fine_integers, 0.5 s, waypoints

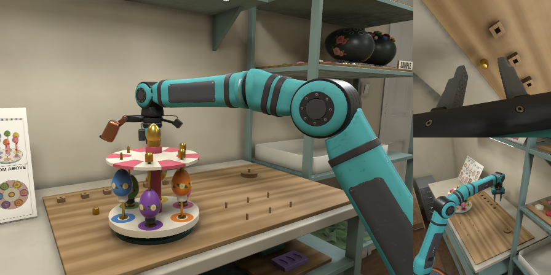R 739 538 77, 0 0 -100, -100 1 0, 44. Base. Camera -261 583 318, 96 -22 -16, -22 -98 1
73870,53821,7684,22007,-22338,1,4380,0,0,0

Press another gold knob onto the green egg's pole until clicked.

74003,55393,4667,22047,-22385,75,2980,0,4,-3
